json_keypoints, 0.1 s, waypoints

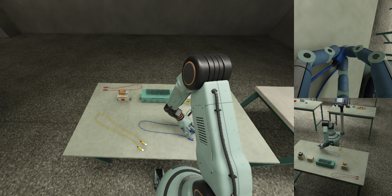R 297 -104 57, -37 -67 -65, -91 13 38, 10, tips 0 -14 146, 10 6 146, -11 7 145. Base. Camera 45 211 736, 62 1 -78, 1 -100 0
{"arm": {"points": [340.5, -23.7, 134.3, 310.1, -106.0, 51.1, 283.0, -102.1, 62.5], "thumb": [0.0, -14.3, 146.3], "index": [9.8, 6.4, 145.5], "middle": [-10.6, 6.7, 145.2]}, "base": [0.0, 0.0, 0.000]}

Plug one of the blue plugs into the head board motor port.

{"arm": {"points": [339.9, -23.4, 134.1, 305.6, -105.3, 52.8, 287.3, -102.9, 60.5], "thumb": [0.0, -1.3, 139.8], "index": [-3.5, -2.8, 135.7], "middle": [2.8, -3.6, 136.3]}, "base": [0.5, -0.4, 0.000]}
